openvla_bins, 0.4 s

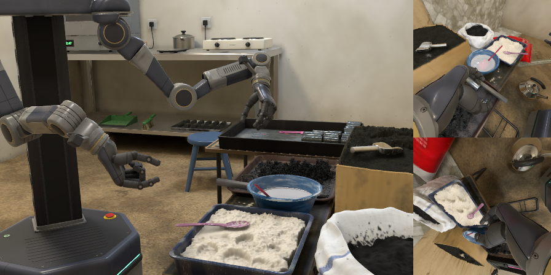R -124 81 1123, 100 5 8, -6 98 20, 13, tips 15 27 124, 16 66 125, 6 44 74, -10 40 66, -22 39 60. L 142 -50 1532, -49 87 -6, -58 -28 76, 56, tips 15 -11 124, 24 -83 125, 6 -82 125, -10 -40 66, -21 -39 60. Camera 538, -3 -97 -24

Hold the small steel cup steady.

129 156 134 128 128 128 36 128 128 128 128 128 128 128 128 128 128 128 128 128 128 128 129 155 135 128 128 128 151 128 128 128 128 128 128 128 128 128 128 128 128 128 128 128
